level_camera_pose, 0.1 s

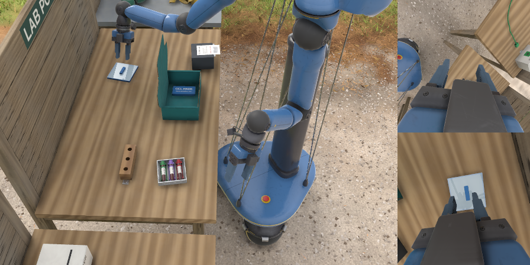R -399 1250 1621, -12 91 -39, -97 -2 25, 40. L 105 1182 850, -29 90 -32, -82 -40 -40, 66. Base. Camera 1346, -2 75 67, 100 2 0
R400813655488591461403498525040 L526796462471590468418460460066 B500500500

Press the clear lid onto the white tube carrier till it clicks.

R399815657490593464403500525040
